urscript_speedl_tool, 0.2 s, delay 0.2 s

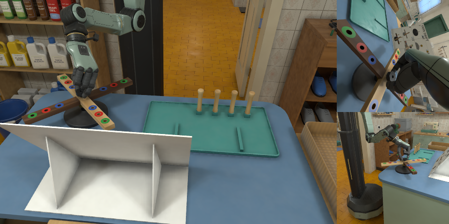R -308 519 800, -31 91 -27, 66 0 -76, 17, tips 19 31 148, 20 81 150, 8 53 82, -13 49 73. Camera 1480, 0 61 79, 100 0 0

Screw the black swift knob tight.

speedl(in_tool([-0.005, 0.001, 0.001, 0.35, 0.43, 1.18]), a=5)
rq_move(250)
set_thumb([0.000, 0.000, 0.000])
set_index([0.000, 0.000, 0.000])
set_middle([0.000, 0.000, -0.007])
set_ring([0.000, 0.004, -0.012])
